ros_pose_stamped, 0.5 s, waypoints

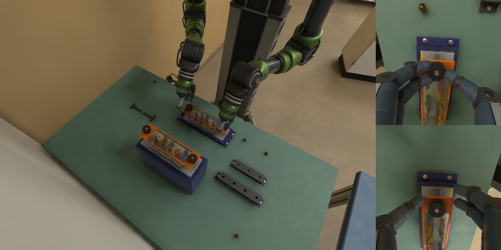R 397 -63 83, 0 0 -100, -99 -13 0, 44, tips 0 -30 145, 12 31 147, -12 31 146. L 403 134 81, 0 0 -100, 100 -5 0, 15, tips 0 16 144, 12 -19 145, -12 -14 146. Base. Camera 825 255 763, -43 -31 -85, -56 83 -2
right_pose: {position: {x: 0.3965, y: -0.0626, z: 0.0827}, orientation: {x: 0.753, y: -0.658, z: -0.002, w: 0.001}}
right_gripper: {position: 0.0440}
right_thumb: {thumb_x: 0.0000, thumb_y: -0.0303, thumb_z: 0.1453}
right_index: {index_x: 0.0115, index_y: 0.0308, index_z: 0.1467}
right_middle: {middle_x: -0.0115, middle_y: 0.0306, middle_z: 0.1465}
left_pose: {position: {x: 0.4031, y: 0.1344, z: 0.0812}, orientation: {x: 0.724, y: 0.690, z: 0.000, w: 0.001}}
left_gripper: {position: 0.0153}
left_thumb: {thumb_x: 0.0000, thumb_y: 0.0163, thumb_z: 0.1443}
left_index: {index_x: 0.0115, index_y: -0.0187, index_z: 0.1452}
left_middle: {middle_x: -0.0115, middle_y: -0.0135, middle_z: 0.1459}
base: {forward: 0.0000, left: 0.0000, turn_left: 0.000}

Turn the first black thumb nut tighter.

right_pose: {position: {x: 0.3843, y: -0.0239, z: 0.0825}, orientation: {x: 0.753, y: -0.659, z: -0.001, w: 0.000}}
right_gripper: {position: 0.0449}
right_thumb: {thumb_x: 0.0000, thumb_y: -0.0312, thumb_z: 0.1455}
right_index: {index_x: 0.0115, index_y: 0.0314, index_z: 0.1467}
right_middle: {middle_x: -0.0115, middle_y: 0.0317, middle_z: 0.1464}
left_pose: {position: {x: 0.4026, y: 0.1354, z: 0.0786}, orientation: {x: 0.726, y: 0.687, z: 0.000, w: -0.001}}
left_gripper: {position: 0.0009}
left_thumb: {thumb_x: 0.0000, thumb_y: -0.0048, thumb_z: 0.1345}
left_index: {index_x: 0.0115, index_y: 0.0060, index_z: 0.1345}
left_middle: {middle_x: -0.0115, middle_y: -0.0050, middle_z: 0.1429}
base: {forward: 0.0001, left: -0.0003, turn_left: 0.000}
